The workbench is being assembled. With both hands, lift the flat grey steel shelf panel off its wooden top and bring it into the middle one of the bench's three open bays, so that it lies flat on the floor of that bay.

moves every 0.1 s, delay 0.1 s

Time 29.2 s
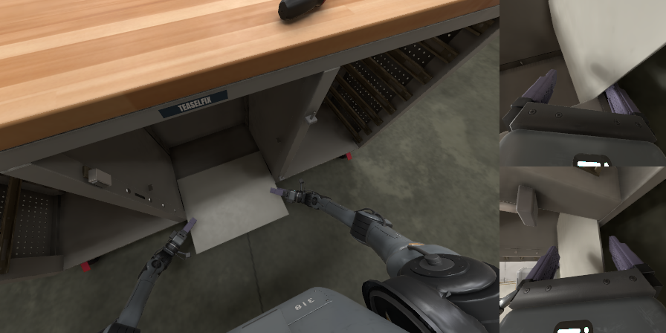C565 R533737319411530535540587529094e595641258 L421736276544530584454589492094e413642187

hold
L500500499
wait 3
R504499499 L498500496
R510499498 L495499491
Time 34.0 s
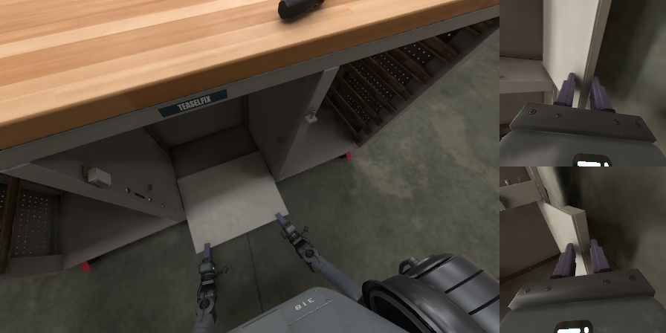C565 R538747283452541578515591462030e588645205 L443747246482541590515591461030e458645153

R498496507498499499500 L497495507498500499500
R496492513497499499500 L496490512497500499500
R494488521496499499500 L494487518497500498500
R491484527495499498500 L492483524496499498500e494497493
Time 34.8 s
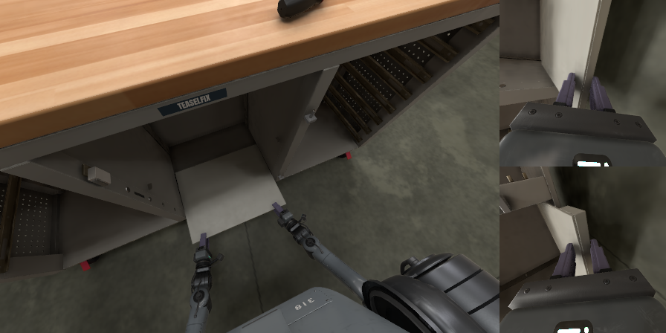C565 R534739295453549573519587454030e593643207 L439739257483550585519586453030e456644151

R481496547e485510527 L481494545500500499500
R481500545e482510529 L481498543
R482502540500500500500e482508529 L482500539501500500500
R487505529500500500500 L487502528
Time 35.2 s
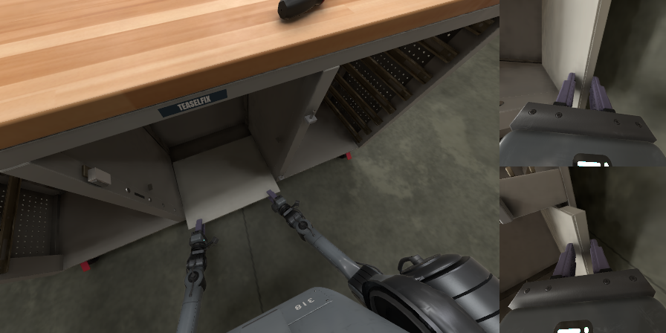C565 R526737316453550572520586453030e588648218 L432737276483551584520586452029e452648162

R492506519501500500500 L492503518501500501500
R496506509 L496504509
R498504504500500500500 L498502504501500500500
hold
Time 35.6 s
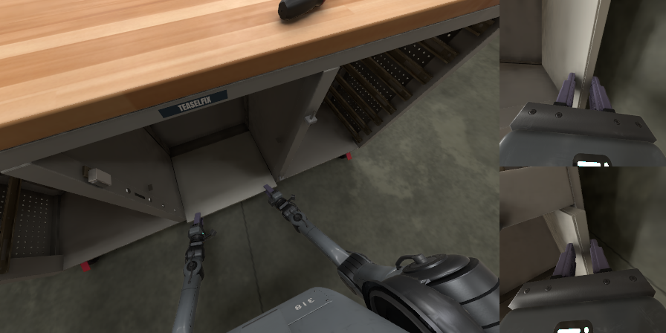C565 R523739323452549573519587455030e582650226 L428739284483549585519587454029e450650171

hold
R499501502499500500517 L499501502500499500518
L499500502
R500499500 L500499500
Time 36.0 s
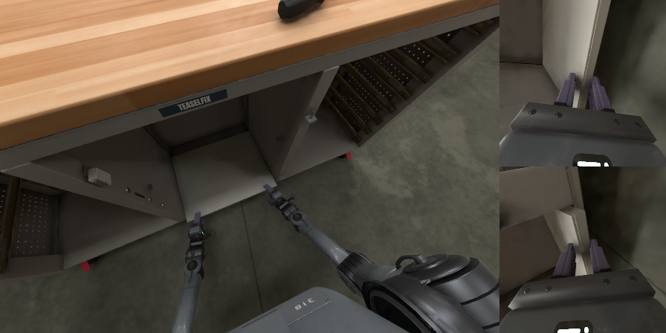C565 R523739323452548574519587455030e582650227 L428739284482549586519587454029e450650172

R501497497498500499500 L501497497499500499500
R503495492 L503495491498500499500
R506493487497500499500 L505493486497500499500
R506490487497500499500 L506491486497500499500
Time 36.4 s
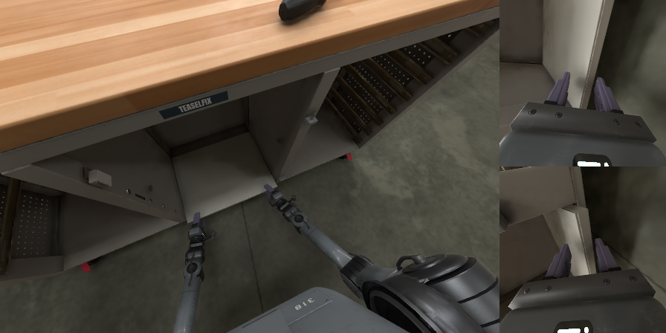C565 R524738321453550573519586453047e584649224 L429737282483550585520586453047e451650169

R504488491498500499500 L504488491498500499500
R500488499498500499500 L500488500499500499500
R497489507 L497489507499500499500
R494493513 L495493513
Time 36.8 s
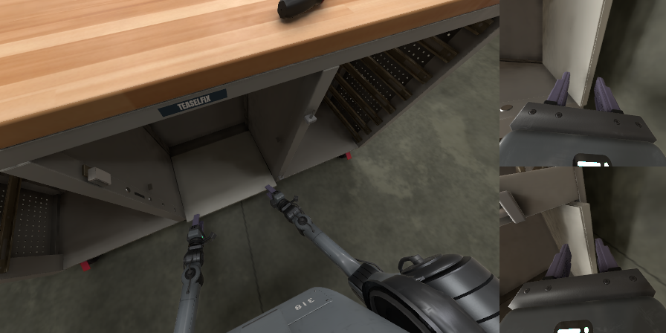C565 R525733318454553571521584450047e588648219 L430732279483553583521584450047e452648163

R494497515 L494497515
R493499515 L494499515e492503512
R493499516 L494500515
R491498520 L491499519
